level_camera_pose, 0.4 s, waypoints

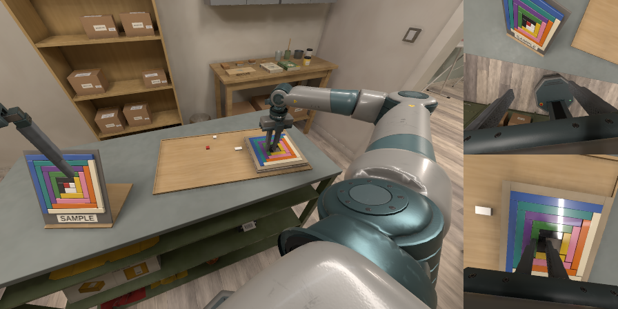R 184 537 602, 0 100 0, 98 0 19, 23. L -377 256 176, 0 100 0, 77 0 64, 128. Base. Head -40 44. Camera 1440, 0 69 72, 100 0 0
R546634400500600500598500519023 L406564294500600500577500564128 B500500500 E500500

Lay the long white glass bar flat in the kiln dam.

R544628401500600500594500533023 B501500501 E501500
